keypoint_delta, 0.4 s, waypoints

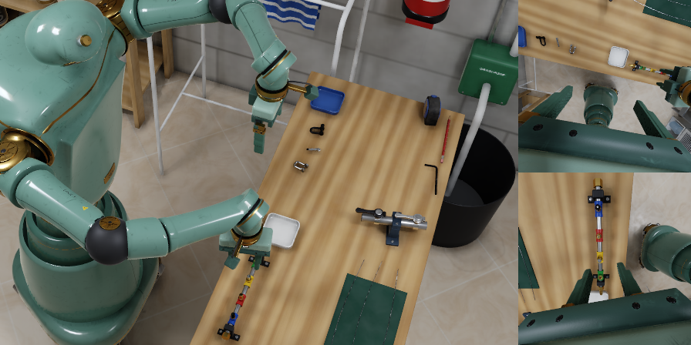R 36 1542 901, 1 100 0, -99 1 12, 45. L 79 1334 1123, 0 100 0, -34 0 -94, 110. Camera 1656, 4 80 60, 100 -4 0

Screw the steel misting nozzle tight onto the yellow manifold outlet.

R465462512498500513497499490 L499500500501500500501500500
